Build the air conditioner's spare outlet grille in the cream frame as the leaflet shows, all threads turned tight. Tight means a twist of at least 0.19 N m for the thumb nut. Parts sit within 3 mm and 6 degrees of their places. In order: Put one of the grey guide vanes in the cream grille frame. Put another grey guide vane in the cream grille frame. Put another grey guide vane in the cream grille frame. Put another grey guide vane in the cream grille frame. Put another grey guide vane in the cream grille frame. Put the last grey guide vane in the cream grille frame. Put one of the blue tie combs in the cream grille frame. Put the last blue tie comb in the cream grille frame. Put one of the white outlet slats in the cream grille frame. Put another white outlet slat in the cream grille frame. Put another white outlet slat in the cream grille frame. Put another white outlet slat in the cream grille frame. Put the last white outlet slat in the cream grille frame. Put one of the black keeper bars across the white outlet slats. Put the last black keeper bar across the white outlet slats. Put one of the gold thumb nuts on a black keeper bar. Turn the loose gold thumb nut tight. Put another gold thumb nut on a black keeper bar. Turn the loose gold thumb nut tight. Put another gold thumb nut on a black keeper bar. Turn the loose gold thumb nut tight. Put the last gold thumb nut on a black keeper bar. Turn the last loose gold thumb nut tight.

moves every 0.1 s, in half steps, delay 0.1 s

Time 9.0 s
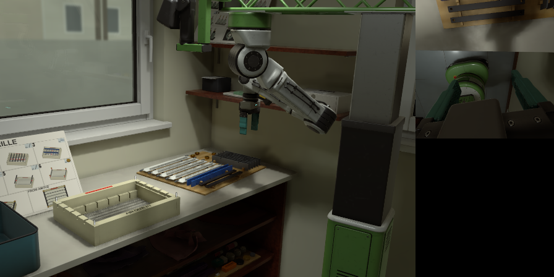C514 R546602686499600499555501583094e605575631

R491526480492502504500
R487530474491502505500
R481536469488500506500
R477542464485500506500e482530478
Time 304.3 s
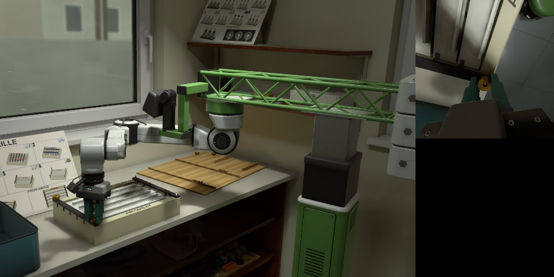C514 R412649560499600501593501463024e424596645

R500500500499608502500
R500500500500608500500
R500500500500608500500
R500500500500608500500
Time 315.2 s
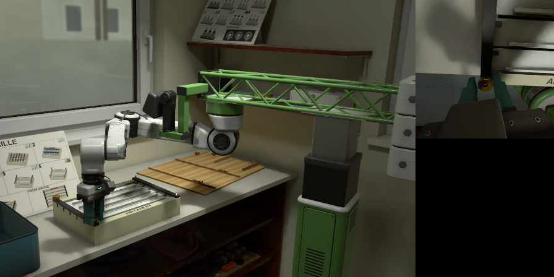C514 R412649560499600499546501589032e424589646

R500500500500442500500
R500498500500472500500
R500498500
R500500500500500500483
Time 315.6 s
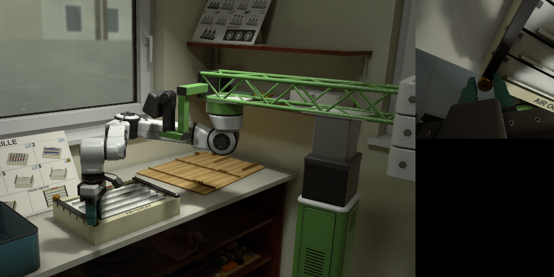C514 R412649561500600499515501599032e424590646

hold
hold
hold
hold
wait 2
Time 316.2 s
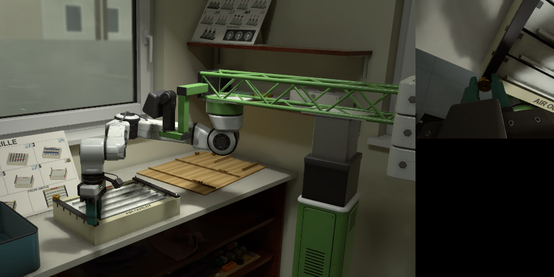C514 R412649561500600499515501599025e424590646

R500498500500512500500
R500498500500528500500
R500498500500540500500e501488498
R500498500500544500500
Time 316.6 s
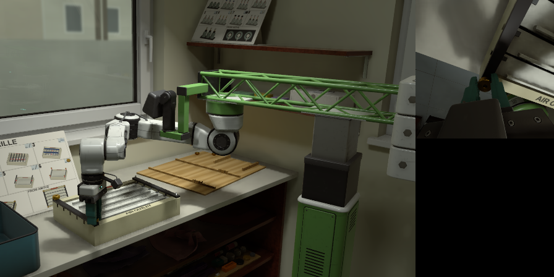C514 R412649561500600499524501597024e424590646

R501498498500544500500
R501498498500544500500
R500500500500488500500
hold
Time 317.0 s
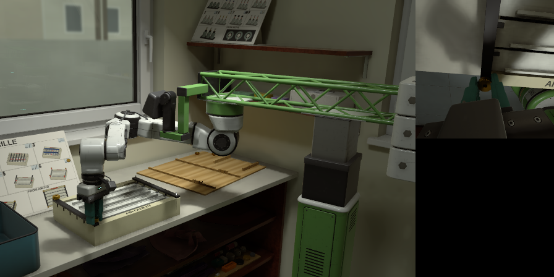C514 R412649561500600500552500585024e424589646

hold
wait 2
R500500500500498500513
hold
hold
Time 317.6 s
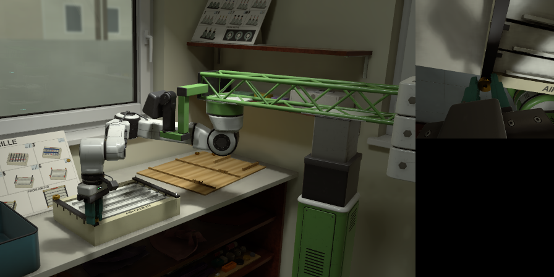C514 R412649561500600500541500591024e424590646

R500500500500500500500
hold
hold
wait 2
R500480500e502484501
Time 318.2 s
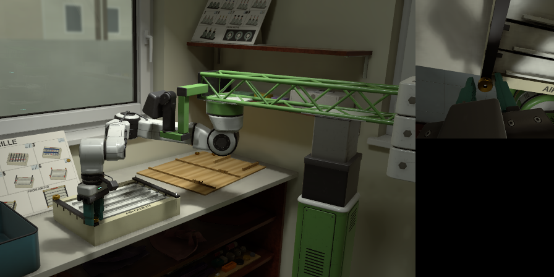C514 R412649561500600500541500591037e424590646

R501460506e503472505
R496446528500496500500e507466526
R492444552500492500500
R488450580500488500500
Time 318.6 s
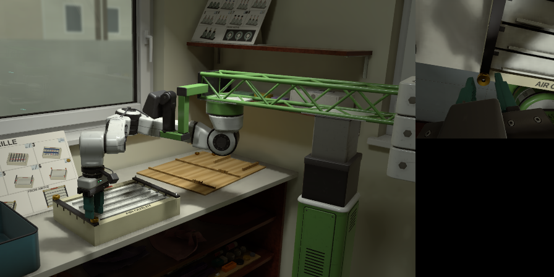C514 R412643563500600500539500592037e425585648

R486464598500484500500
R484478610500484500500
R486486611501484498500e533496600
R487494612501482498500
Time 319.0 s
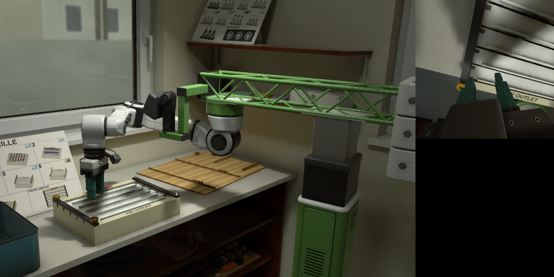C514 R408634582499600499530501595037e429582666

R492498613502482501500
R502504614500482500500
R511504611500482500500
R521508611501482498500e563510591
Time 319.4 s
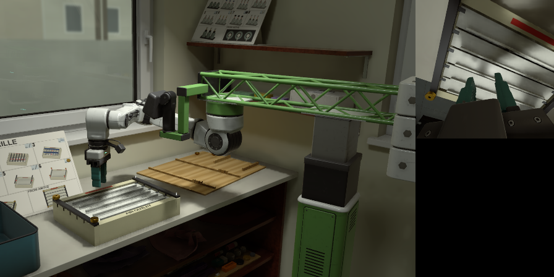C514 R407634606499600499517501599037e438584687

R528508609503482500500
R532510607503482500500
R536512605500482500500
R542514605500482500500
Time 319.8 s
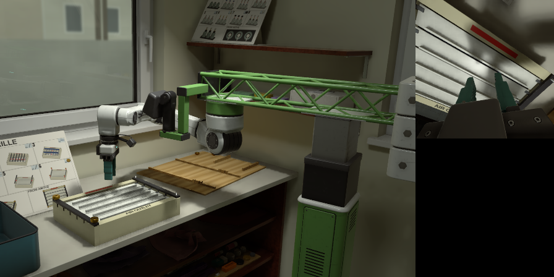C514 R412636629499600500503500600037e452587705

R543514603501482498500e592518568
R547514601501482498500
R549514603500482500500
R550516601500482500500e607522549
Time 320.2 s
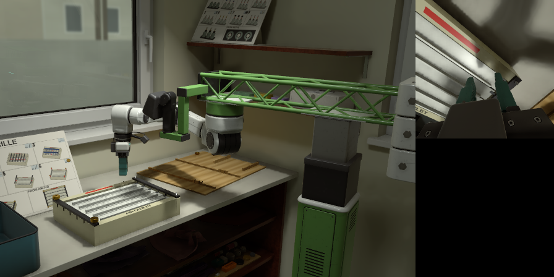C514 R421639651500600499490501599037e472593720

R553518598501482498500e611492540
R554516596503482500500e615484532
R555518598502482501500e617502524
R557516596500482500500e614522517
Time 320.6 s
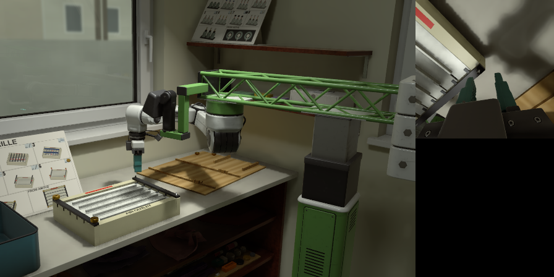C514 R432643673500600500477500597037e496594730

R559518596501484498500e611530511
R558516594500484500500e610524500
R558518594500482500500
R559518596501482498500
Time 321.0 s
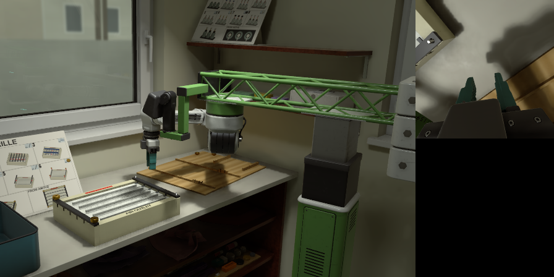C514 R444646693499600499465500594037e521599732

R559518596501482498500
R559516596500482500500
R559516596502482501500e580516477
R559516593503482500500e570510476
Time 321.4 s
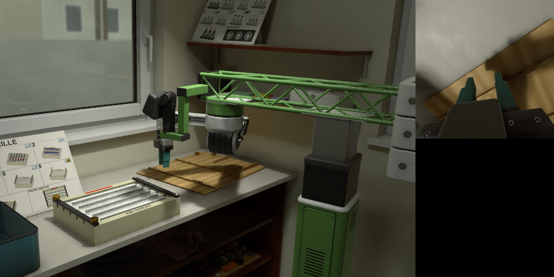C514 R457650713500600499453501588037e541605729

R559516593503482500500e560510476
R559516596500482500500e550508479
R559514596500482500500e541506481
R559512596501482498500e536504483
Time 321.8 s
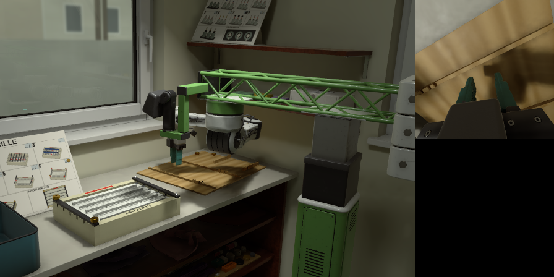C514 R469654733499600499442500581037e554607724

R558512594503482500500e527504486
R557512596502482501500e522500489
R558510597500482500500
R558510597501482498500
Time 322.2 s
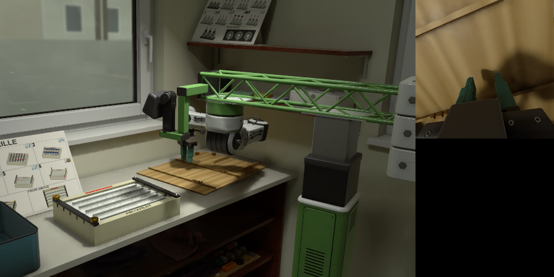C514 R481657754499600499432500573037e561608721

R557508596503482500500
R555506598502482501500e495490503
R555504598500480500500
R554500599501480498500
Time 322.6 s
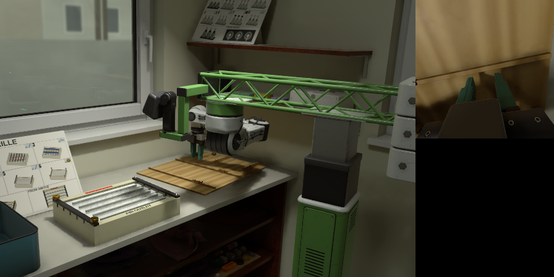C514 R494659774499600499423500564037e561607721

R553498598503480500500
R551494599503480500500e454486522
R551494599503480500500e443478526
R546496590503482500500
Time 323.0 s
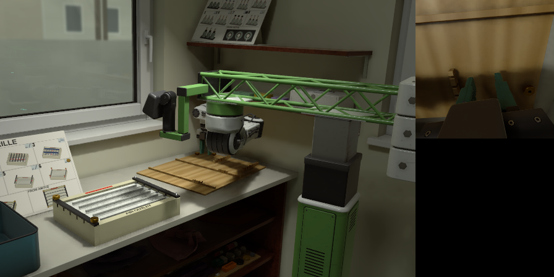C514 R506659795500600499414500552037e553605724

R539498579503486500500
R529496566501488498500
R521498550501490498500
R510500529
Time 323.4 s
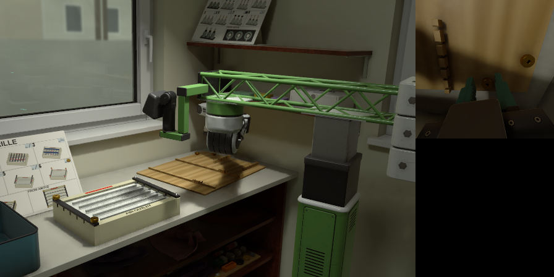C514 R515658812500600499409500542037e538602730

R503500512
hold
R497500500500498500500
hold
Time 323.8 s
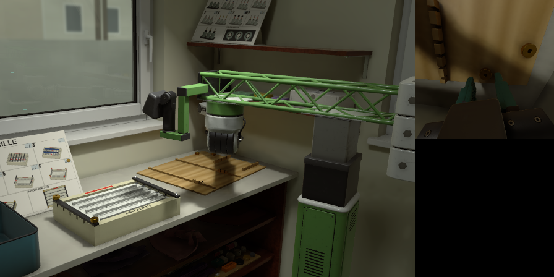C514 R516658816500600500408500540037e530601731

hold
R500502500
R500516500502502501500
R498532499
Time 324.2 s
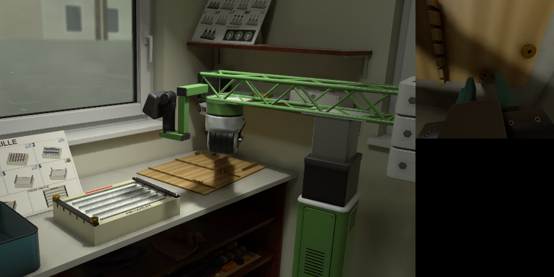C514 R516659816500600500408500539037e529601731

R498538499
R498532499
R500518500
hold
